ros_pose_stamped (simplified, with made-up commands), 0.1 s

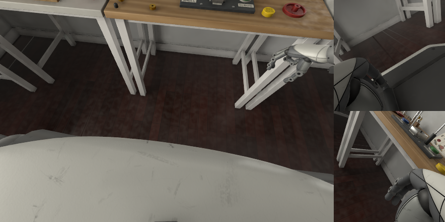R 526 -368 754, 0 0 -100, 81 58 0, 58, tips 13 14 134, 25 88 136, 7 88 135, -11 44 71. L 147 76 278, 0 -21 -98, -99 11 -2, 34, tips 13 -15 134, 17 -83 135, 7 -48 74, -11 -43 65. Base. Head 9 66. Camera 110 7 1183, 40 6 -91, 15 -99 0
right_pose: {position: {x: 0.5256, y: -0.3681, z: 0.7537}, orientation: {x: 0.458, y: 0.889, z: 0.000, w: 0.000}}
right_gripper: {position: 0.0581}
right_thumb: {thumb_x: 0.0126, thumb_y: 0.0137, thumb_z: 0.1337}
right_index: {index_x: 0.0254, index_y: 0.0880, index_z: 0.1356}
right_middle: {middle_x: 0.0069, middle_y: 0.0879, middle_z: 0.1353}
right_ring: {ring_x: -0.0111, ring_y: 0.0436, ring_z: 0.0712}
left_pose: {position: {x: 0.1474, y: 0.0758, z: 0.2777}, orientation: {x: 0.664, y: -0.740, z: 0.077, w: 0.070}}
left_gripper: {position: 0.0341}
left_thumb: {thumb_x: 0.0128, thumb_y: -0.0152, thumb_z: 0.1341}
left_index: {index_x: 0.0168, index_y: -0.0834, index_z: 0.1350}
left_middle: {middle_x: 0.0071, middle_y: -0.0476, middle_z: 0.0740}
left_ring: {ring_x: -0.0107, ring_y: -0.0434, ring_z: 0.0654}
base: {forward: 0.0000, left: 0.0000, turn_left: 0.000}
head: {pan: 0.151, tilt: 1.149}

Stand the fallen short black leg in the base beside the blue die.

right_pose: {position: {x: 0.5255, y: -0.3684, z: 0.7536}, orientation: {x: 0.458, y: 0.889, z: 0.000, w: 0.000}}
right_gripper: {position: 0.0584}
right_thumb: {thumb_x: 0.0126, thumb_y: 0.0128, thumb_z: 0.1341}
right_index: {index_x: 0.0259, index_y: 0.0881, index_z: 0.1355}
right_middle: {middle_x: 0.0069, middle_y: 0.0886, middle_z: 0.1353}
right_ring: {ring_x: -0.0113, ring_y: 0.0436, ring_z: 0.0705}
left_pose: {position: {x: 0.1477, y: 0.0755, z: 0.2793}, orientation: {x: 0.664, y: -0.740, z: 0.077, w: 0.070}}
left_gripper: {position: 0.0191}
left_thumb: {thumb_x: 0.0137, thumb_y: -0.0324, thumb_z: 0.1319}
left_index: {index_x: 0.0180, index_y: -0.0676, index_z: 0.1325}
left_middle: {middle_x: 0.0071, middle_y: -0.0476, middle_z: 0.0710}
left_ring: {ring_x: -0.0107, ring_y: -0.0444, ring_z: 0.0624}
base: {forward: 0.0002, left: 0.0000, turn_left: 0.000}
